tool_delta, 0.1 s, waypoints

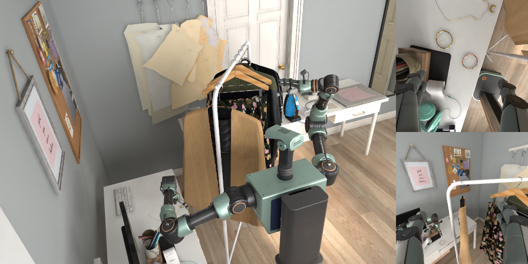R 342 692 1442, -93 14 33, 34 0 94, 126, tips 0 -75 146, 12 74 147, -12 74 147. L -272 1357 1295, 0 100 0, 90 0 44, 126, tips 0 75 145, 12 -74 147, -12 -74 147. Camera 1545, -5 53 84, 99 10 0

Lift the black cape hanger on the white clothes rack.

R438500509500499501500t500500500i500500500m500500500 L501500563500501501500
